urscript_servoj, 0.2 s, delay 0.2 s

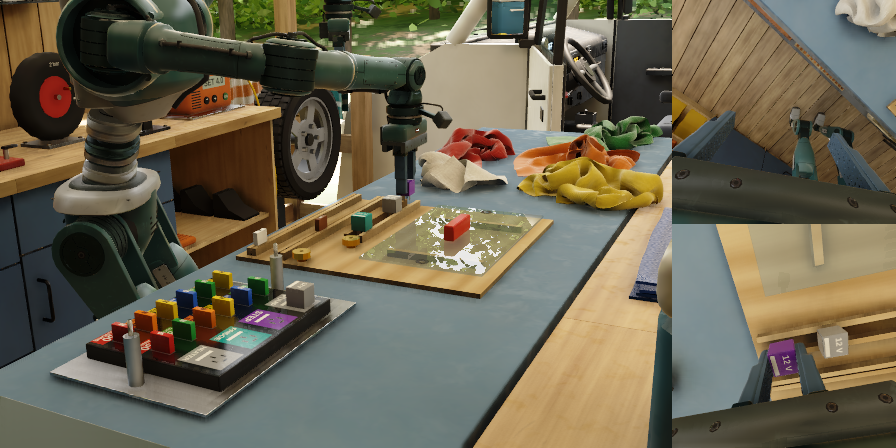R joints 82 17 -93 70 -95 82 79, 540 -73 58, 0 0 -100, -43 -90 0, 27. L joints -29 126 29 110 118 -75 34, 411 326 234, 0 0 -100, 0 -100 0, 110. Torso joints 437. Base. Camera 468 -1590 435, -4 96 -29, 100 3 -3
servoj([1.4340, 0.2961, -1.6301, 1.2253, -1.6604, 1.4358, 1.3824]) # right
rq_move(193) # right
servoj([-0.5143, 2.1979, 0.5092, 1.9122, 2.0574, -1.3160, 0.5932]) # left
rq_move(0) # left
set_torso([0.437])
set_base([0.000, 0.000, 0.0000])

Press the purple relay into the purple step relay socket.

servoj([1.5083, 0.5602, -1.6021, 1.5025, -1.6223, 1.5027, 1.1572]) # right
rq_move(255) # right
set_base([0.000, 0.000, -0.0001])
